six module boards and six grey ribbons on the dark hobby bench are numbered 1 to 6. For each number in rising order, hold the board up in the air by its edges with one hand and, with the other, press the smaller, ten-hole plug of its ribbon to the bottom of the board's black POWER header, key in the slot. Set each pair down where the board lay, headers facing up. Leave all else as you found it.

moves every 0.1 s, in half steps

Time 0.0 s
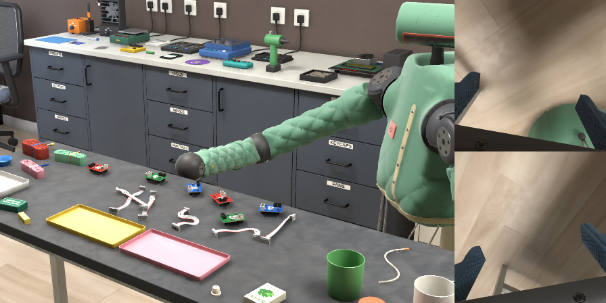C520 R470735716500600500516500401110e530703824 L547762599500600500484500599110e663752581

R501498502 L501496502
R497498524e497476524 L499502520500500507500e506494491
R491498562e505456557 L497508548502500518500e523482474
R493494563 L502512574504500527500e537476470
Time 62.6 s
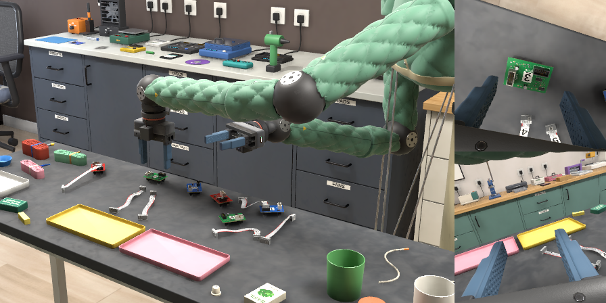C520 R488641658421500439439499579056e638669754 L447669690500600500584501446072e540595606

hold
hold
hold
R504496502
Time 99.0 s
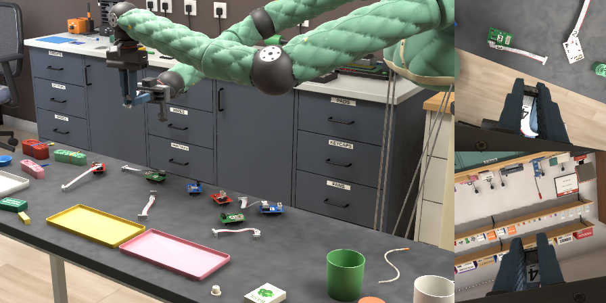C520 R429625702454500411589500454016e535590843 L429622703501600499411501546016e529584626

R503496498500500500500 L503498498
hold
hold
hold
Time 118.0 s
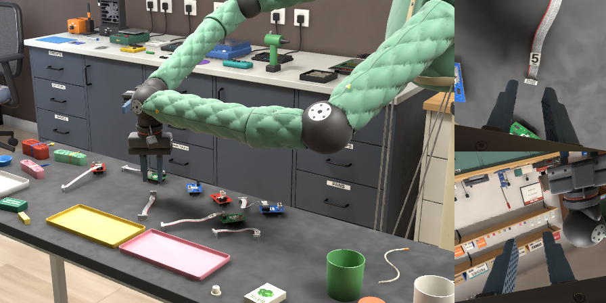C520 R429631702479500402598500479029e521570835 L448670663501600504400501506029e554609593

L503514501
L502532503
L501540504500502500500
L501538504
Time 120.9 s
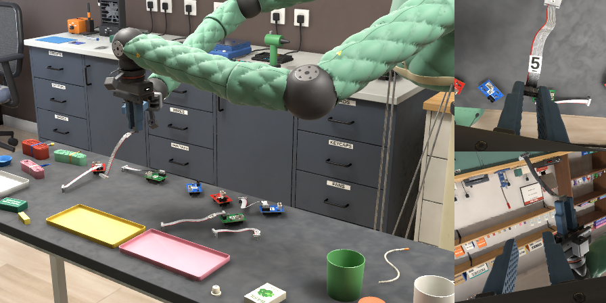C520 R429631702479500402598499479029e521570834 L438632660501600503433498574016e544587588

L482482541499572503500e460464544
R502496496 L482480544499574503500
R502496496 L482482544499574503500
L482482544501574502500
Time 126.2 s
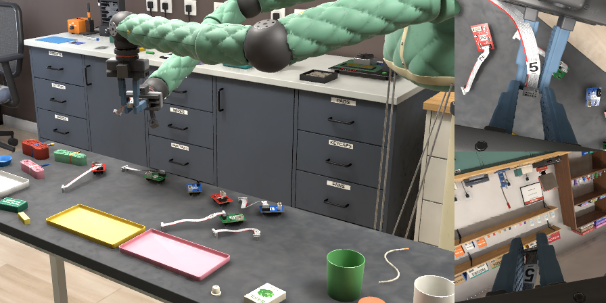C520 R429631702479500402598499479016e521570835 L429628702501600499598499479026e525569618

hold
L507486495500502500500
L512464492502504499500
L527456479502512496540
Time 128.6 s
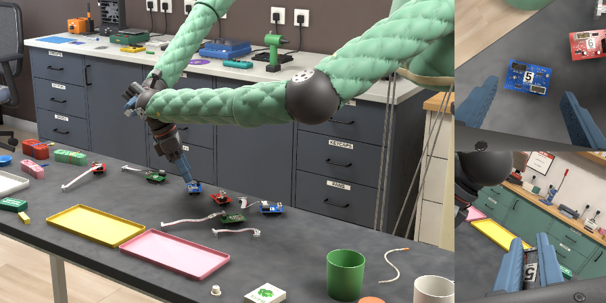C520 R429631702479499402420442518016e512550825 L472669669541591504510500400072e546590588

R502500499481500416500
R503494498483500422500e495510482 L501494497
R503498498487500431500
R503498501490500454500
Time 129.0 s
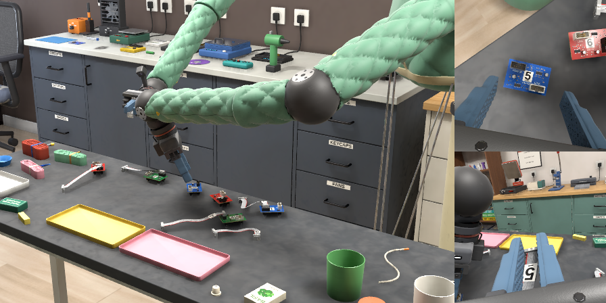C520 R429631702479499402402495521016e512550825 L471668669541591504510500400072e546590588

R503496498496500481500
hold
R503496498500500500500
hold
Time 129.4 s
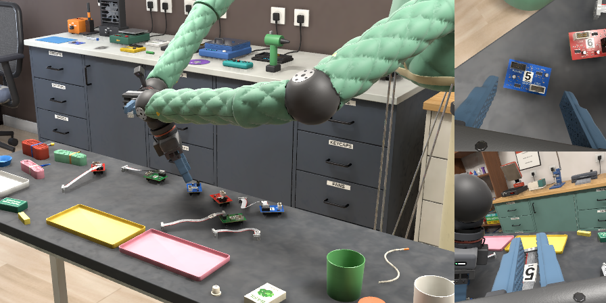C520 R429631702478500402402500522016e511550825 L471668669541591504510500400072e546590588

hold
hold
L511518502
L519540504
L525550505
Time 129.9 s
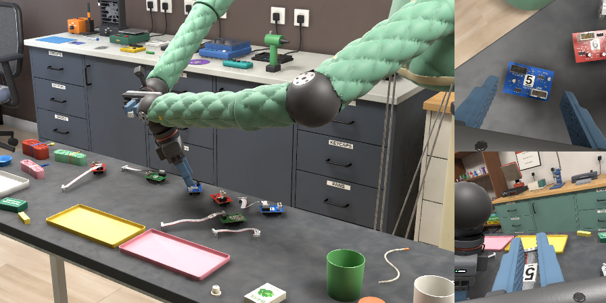C520 R429631702479499402402500521016e511550825 L473673669541591504510500400072e547592588

L522544504
L513524501
L506506498501500502460
L503498498501500502460
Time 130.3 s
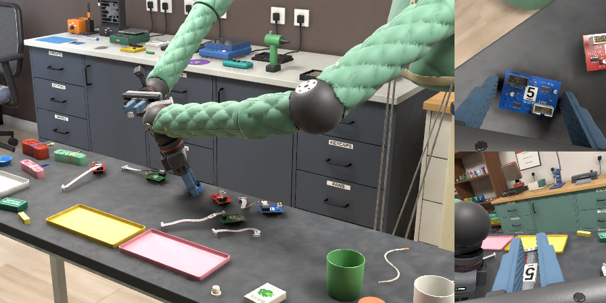C520 R429631702479499402402500521016e511550825 L476679670541591504510500400072e548596589

L503496498500500500460
L502496499500500500460
R502498499 L502492499500500500490
L502472499500500500490
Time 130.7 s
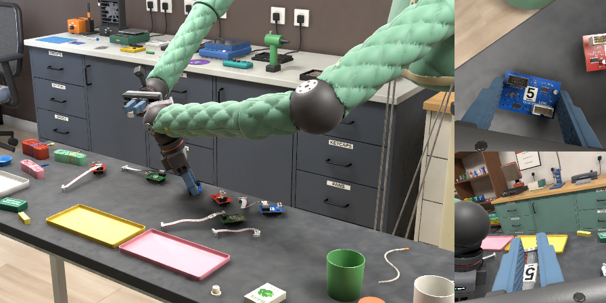C520 R429631702479499402402500521016e511550825 L476679670541591504510500400059e548596589

L498448501498498501490e486480505
L480436509499482503500e479478512
L458434519499462503500e479482522
L432438528499444506500
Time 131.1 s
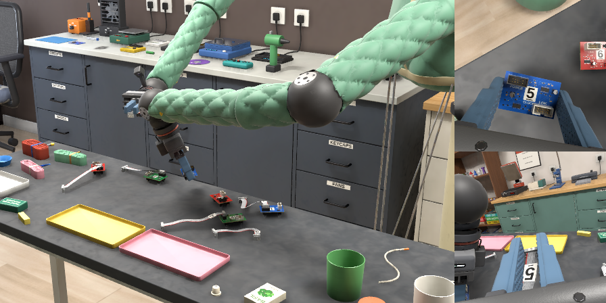C520 R429631702478499402402500522016e511550825 L471667672538592509524500403059e546591587

L416448533496432508500
L408450536497426507500
L407446537501424504500
L408446536504424499500e466488557
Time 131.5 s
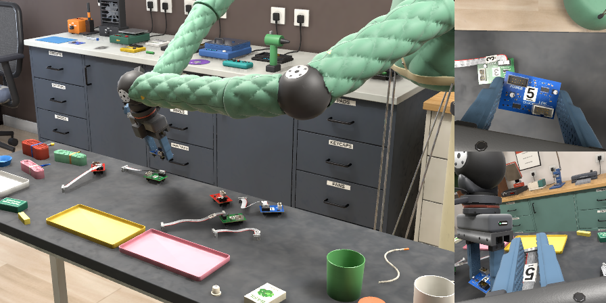C520 R429631702479499402402500521016e511550825 L450656680526593525571499430059e541589595

L410446538506426498500e466484560
L421450540506432498500e469488560
L439454545506444498500
L471468546503468501500
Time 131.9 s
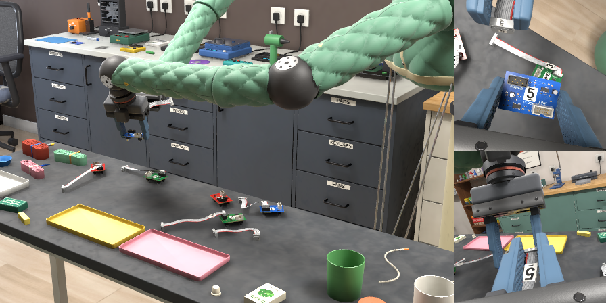C520 R429631702478499402402500522016e511550825 L433646689512591539596499473059e536586603

L498478547
L508486533500498500500
R503496498 L508486519
L507490510
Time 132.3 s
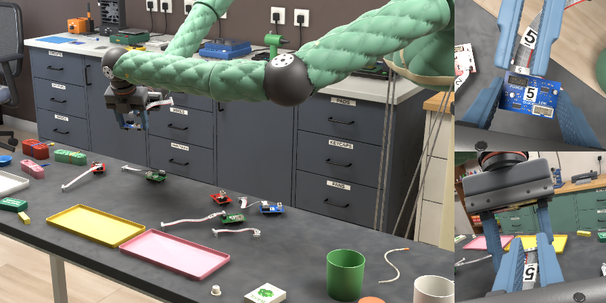C520 R429631702479499402402500521016e511550825 L433642697510591539598499478059e535585606

L506492508
L503494505
L502494503
hold
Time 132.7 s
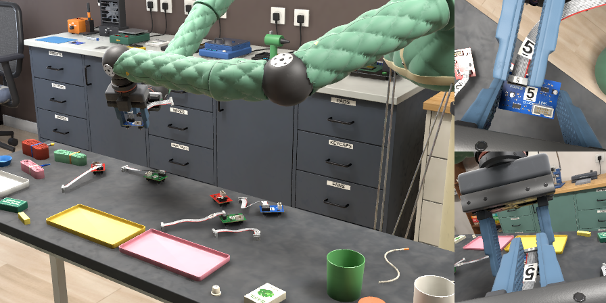C520 R429631702479499402402500521016e511550825 L433642699510591539598499478059e534585607

hold
hold
L503496498
R503496498497500499500
hold
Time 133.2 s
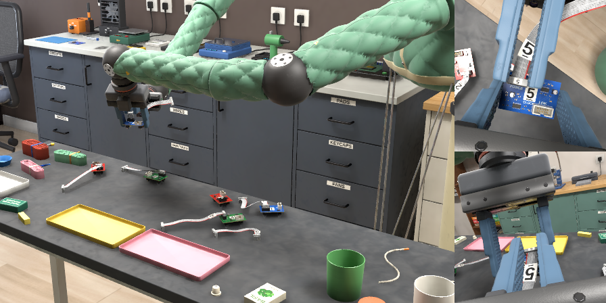C520 R429631701479498402402501521016e511550825 L433641699510591539598499478059e534585607

R503498501497498499500
R503500501
R503502498499500498500
R503502498
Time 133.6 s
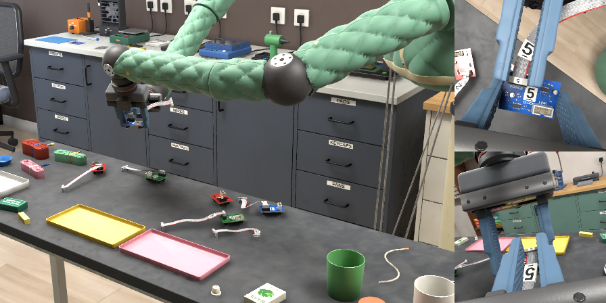C520 R429632702479497402402502521016e511551824 L433642699510591539598499478059e534585607

R502504499
R503508501
R504512499
R503516498
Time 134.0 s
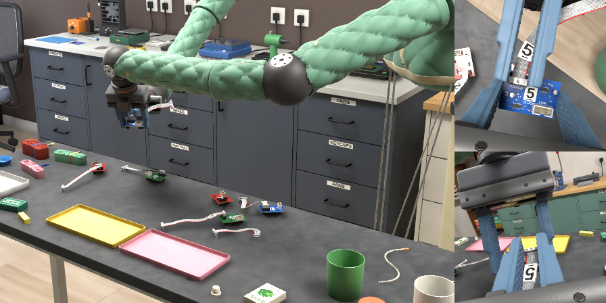C520 R429633702479496402402502521016e511552824 L433642699510592539598499478059e534585607

R502520499
R503520501
R503520501503500501500
hold
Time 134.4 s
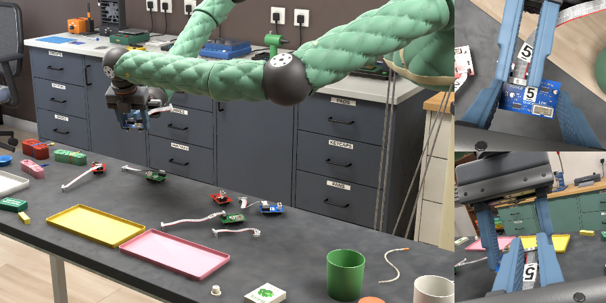C520 R429636701480495402402502520016e511555822 L433643699510592538598498479059e534585608

R503510501
R503500501
R503492501
R503488501
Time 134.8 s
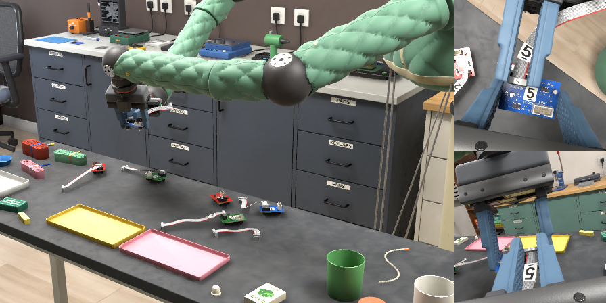C520 R429635701480496402402501520016e511554823 L433642699510592539598498478059e534585607

R503486501
R503488501
hold
hold
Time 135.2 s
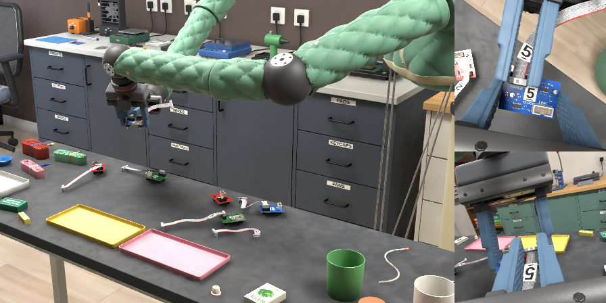C520 R429633702480497402402501520016e511552824 L433641699510591540597499478059e534585607

hold
R503494498500500500510
R503494498500500500509
hold
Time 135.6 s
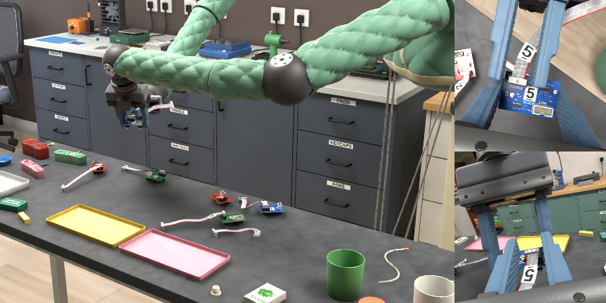C520 R429633702480497402402502520026e511552824 L433641699510591539598499478059e535585607

hold
L502498496
L500510486
L498520470
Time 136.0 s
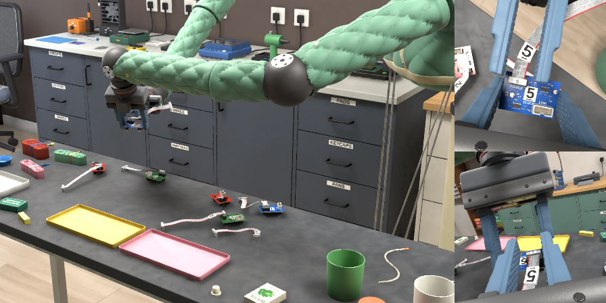C520 R429633702480497402402502520025e511552824 L432644697510591539598499478059e535585607

L496514449500492500500
L497494432498482501500e508496473
L507474429496460501500e519490446
L518456434493440500500
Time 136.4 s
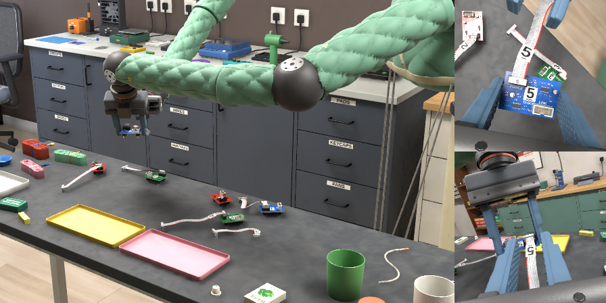C520 R429633701480497402402502520025e511552824 L432643685503592539600499494059e539585596

L527448437491428501500
L529450444493428500500
L532462451496424501500
R501500502 L537482470499426503500
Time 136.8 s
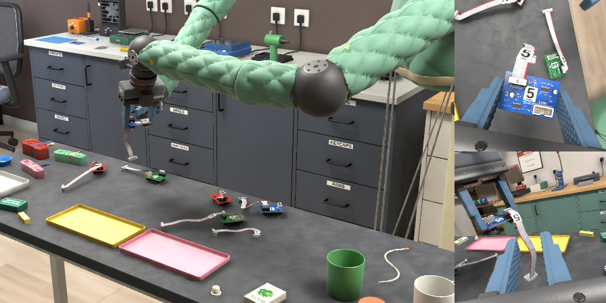C520 R429633702480497402402502520025e511552824 L439633672480594528584501555059e548583578

L546512493505424507500
L551536514508426509500e531544488
L554546519508432509500
L555548516507442507500
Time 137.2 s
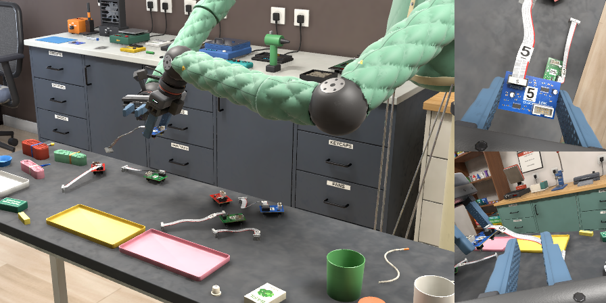C520 R429633702480497402402502520025e511553824 L450641674462591517544501590059e557591572

L552556508505462504500
R503496498 L547560497502482503500
L545560491501494502500
L543560488
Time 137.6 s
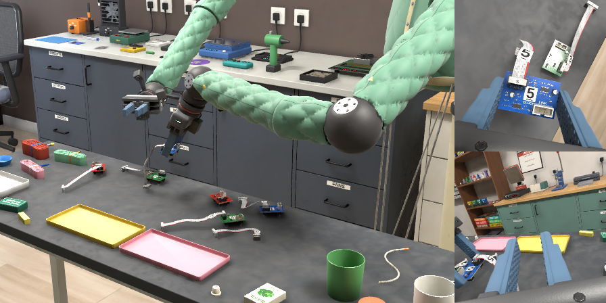C520 R429633702480497402402502520025e511552824 L459653674459590513532501595059e564601571

L543562488
L542560491e524524496
L544560489e524522496
L539556490e523524499
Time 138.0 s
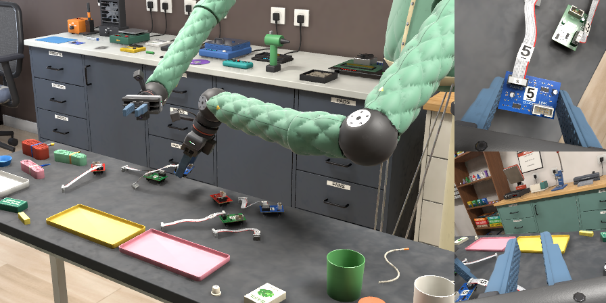C520 R429633702480497402402502520025e511552824 L467667672459590513532501595059e572606568

L535552491e520524501
L530544494
L523534494
L519530496
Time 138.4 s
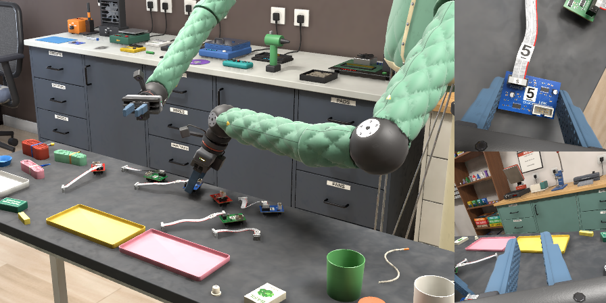C520 R429633702480497402402502520025e511553824 L474678670459590513532501595059e577611566

L511514498
L506502498500500500513
hold
L502498499
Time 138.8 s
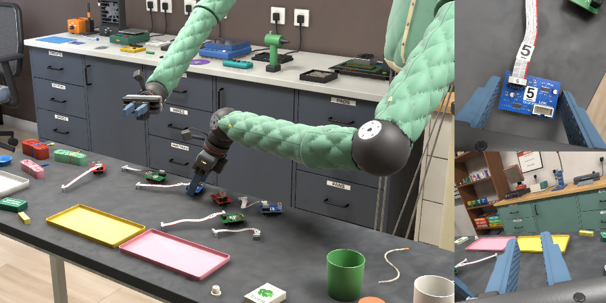C520 R429633702480497402402502520025e511553823 L475679670459590513532501595072e578611566

hold
hold
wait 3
R501496502
L501498502
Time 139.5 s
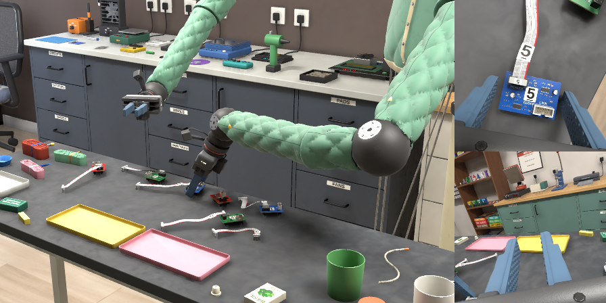C520 R429633702480497402402502520025e511553824 L475679670459590513532500595072e578611566

hold
hold
hold
R530512480508494502527 L514474495
R558528458519484504500e487506470 L526452489498502501500
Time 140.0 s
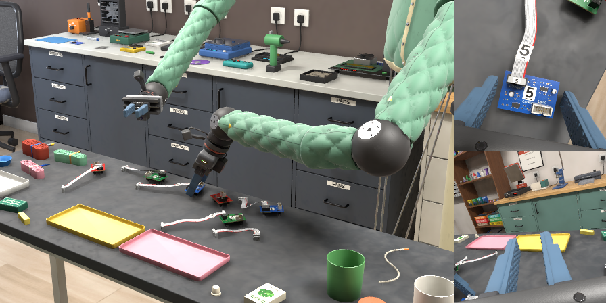C520 R431635700482500402402501518025e511552823 L476678670459590513532501595072e578611565

R577538442527480504500e485500464 L540446473491510497500
R583546438529478504500e477484445 L554450455480522492460
R588546434531474503500e470470428 L567456435468534488460
R593552434534474503500 L575464419460544484460
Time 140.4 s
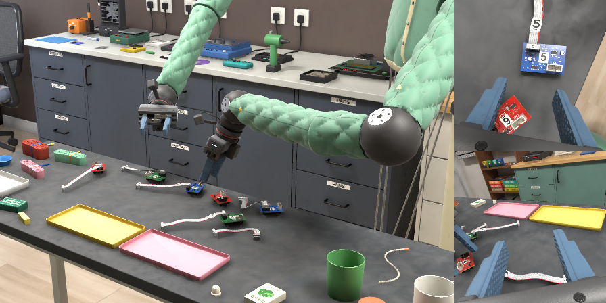C520 R449645687498520402400496501052e507548816 L487667661464593506546512588043e580601556

R590550436532474505500 L576468413456548482500
R589548439532474505500 L576468413456548482500e502430457
R587548440532474505500 L575470415458548481500
R586546441532476505500 L569476414460548477500
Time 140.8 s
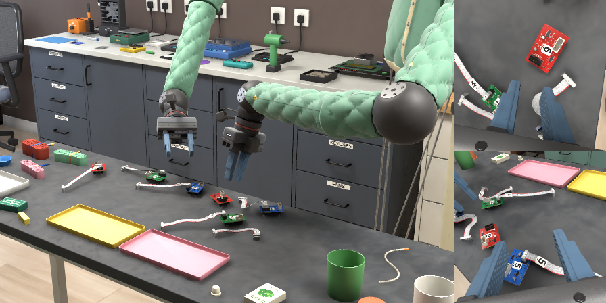C520 R468656673515543411402495481052e502538798 L503661642475596486576528558024e583585545

R590546440532474505500 L556496405461548471500
R586546446532474505500 L539518401465546466500
R574542452528478502500e494484378 L526530397466546465500e498466489
R560532461524482503500e498504409 L521536396468546464500
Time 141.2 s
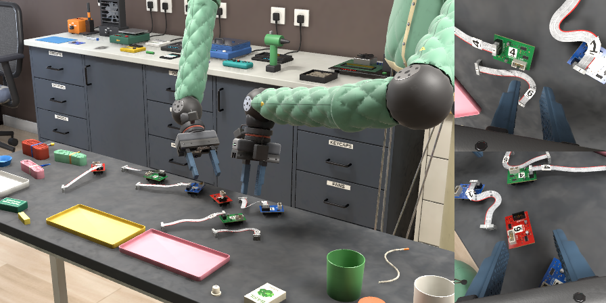C520 R486667660529563427407498462052e499530771 L512664620489594467596518519024e587576538

R536518482 L516532411470540467500
L513522430477532474500
R503498505500500500500 L509512460487518485500
hold
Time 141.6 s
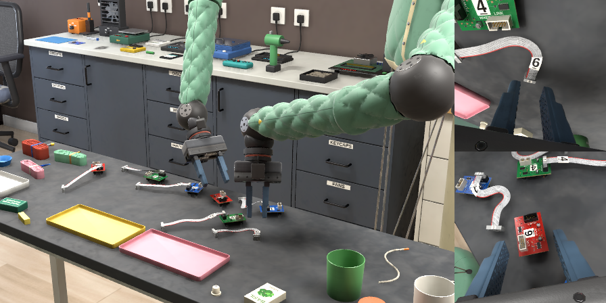C520 R490670658531567432409500458052e499530767 L515670604497589454600500494024e588572537

L503496501497500499500
hold
L501498502
R503496501
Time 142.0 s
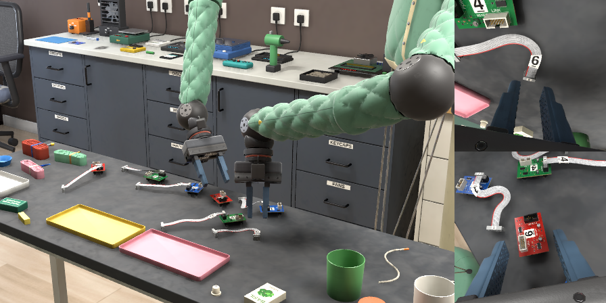C520 R491670657531567432409500458052e499530766 L515670604497588453600500494024e587572537

hold
R502496503 L501496504
L502496506
R502498503
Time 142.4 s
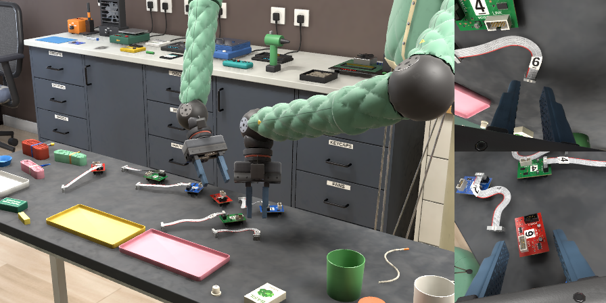C520 R491669658531567432409500458052e499530766 L515670604497588453600500494024e587572537

R502498503
L501498502
hold
R503502498 L500502500498500501500
R508512487500498500500 L501510494496502501500
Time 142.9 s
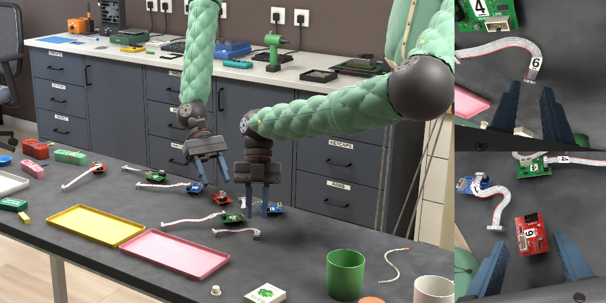C520 R491670658531567432409500458052e499530766 L515670604497588453600500494024e587573537

R514520478 L502522489493502500500
R517526471 L501528484491502501500
R517530469 L500530486489502502500
R516526474500498500500 L501526487489502502500
